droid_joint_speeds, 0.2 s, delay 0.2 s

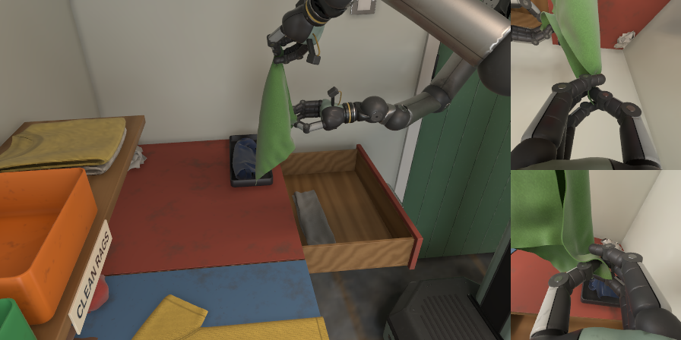R joints 8 23 -38 110 41 -30 78, 665 -186 1040, 99 -6 -11, -2 -93 37, 0, tips 0 -2 142, 23 -1 143, 0 14 148, -23 1 143. L joints 89 12 -57 68 -70 -10 -30, 720 -94 1264, 42 -63 -66, 91 32 28, 0, tips 0 -1 141, 23 4 142, 0 -14 149, -23 4 143. Torso joints 814. Base. Camera 839 796 1511, -5 -84 -54, -100 8 -3

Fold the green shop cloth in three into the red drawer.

[-0.02, 0.20, 0.04, 0.14, -0.07, -0.22, -0.22, 1.00, 0.000, 0.000, 0.000, 0.000, 0.000, 0.000, 0.000, 0.000, 0.000, 0.000, 0.000, 0.000, -0.17, 0.17, 0.05, 0.27, 0.04, 0.02, -0.03, 1.00, 0.000, 0.000, 0.000, 0.000, 0.000, 0.000, 0.000, 0.000, 0.000, 0.000, 0.000, 0.000, 0.000, 0.000, 0.000, 0.00]
